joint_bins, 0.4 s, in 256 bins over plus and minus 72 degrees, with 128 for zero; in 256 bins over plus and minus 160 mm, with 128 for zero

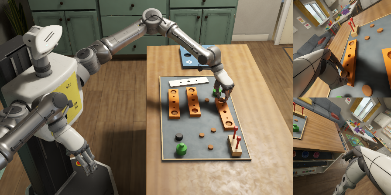R joints 94 82 -52 144 -90 99 -85, 379 -218 196, 0 0 -100, 98 -21 0, 104, tips 9 -10 133, 25 112 135, 7 113 135, -11 113 131. L joints 93 84 -109 86 123 -32 -20, 693 513 46, 3 -1 -100, -91 42 -3, 12, tips 15 -30 134, 17 -68 135, 7 -49 68, -11 -46 60. Torso joints 558. Base. Camera 919 -731 1052, -36 68 -63, 89 45 -2

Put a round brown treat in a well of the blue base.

128 128 128 128 128 128 128 255 128 128 128 128 128 128 128 128 128 128 128 128 130 128 127 129 127 127 130 66 127 136 128 128 118 128 128 129 133 128 129 134 128 128 128 128
